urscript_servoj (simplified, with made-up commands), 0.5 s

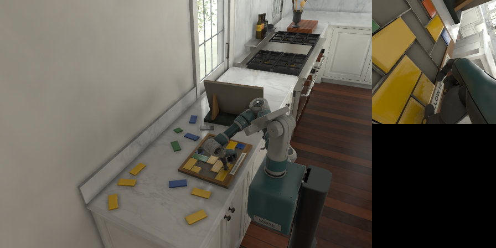R joints 106 58 -123 124 -95 111 -33, 347 -294 28, -35 -1 -94, 1 -100 0, 31, tips 16 16 108, 16 79 109, 6 45 63, -10 43 56, -22 42 51. Torso joints 710. Base. Camera -97 814 1110, 45 -70 -55, -86 -51 -6
servoj([1.8511, 1.0143, -2.1521, 2.1643, -1.6617, 1.9349, -0.5768])
rq_move(173)
set_thumb([0.016, 0.016, 0.108])
set_index([0.016, 0.079, 0.109])
set_middle([0.006, 0.045, 0.063])
set_ring([-0.010, 0.043, 0.056])
set_little([-0.022, 0.042, 0.051])
set_torso([0.710])
set_base([0.000, 0.000, 0.0000])

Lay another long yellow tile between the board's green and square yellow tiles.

servoj([1.9550, 0.8389, -2.1328, 2.1976, -1.5120, 1.8983, -0.4175])
rq_move(165)
set_thumb([0.015, 0.014, 0.110])
set_index([0.016, 0.080, 0.110])
set_middle([0.006, 0.044, 0.074])
set_ring([-0.010, 0.041, 0.065])
set_little([-0.021, 0.038, 0.057])
set_torso([0.711])
set_base([0.000, 0.000, -0.0001])
